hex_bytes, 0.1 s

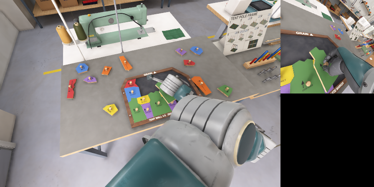R 157 613 385, -1 100 0, 45 1 89, 4, tips 15 38 124, 24 57 126, 6 55 124, -10 42 56, -22 42 51. Base. Head -44 59. Camera 697, 0 86 51, 100 0 0

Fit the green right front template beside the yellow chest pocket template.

70188E8218018038EEFFF800800800800800800800800800800800800800800800800800800800800
